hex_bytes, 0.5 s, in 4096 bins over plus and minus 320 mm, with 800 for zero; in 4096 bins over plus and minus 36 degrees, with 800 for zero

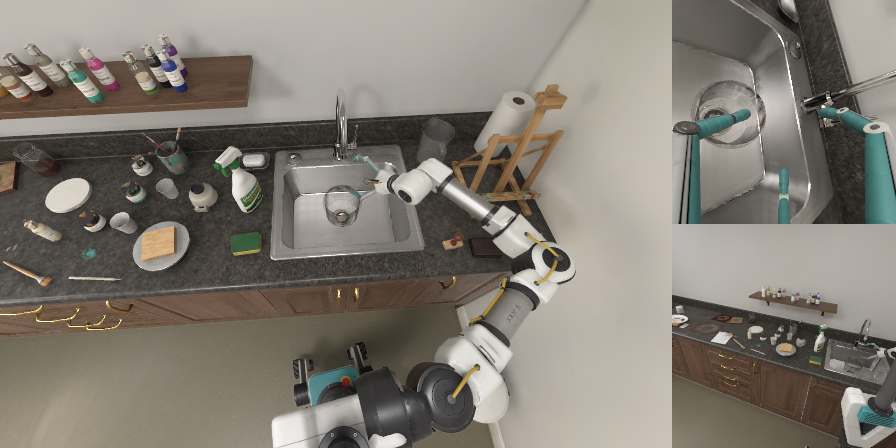R 89 801 641, -43 63 64, 55 -39 74, 119, tips 0 -64 199, 58 33 200, -58 34 199. Base. Camera 1774, 0 88 48, 100 0 0

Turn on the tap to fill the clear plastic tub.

8F8A367BF8058917C693180088480079A7C480086A7C2800800800800
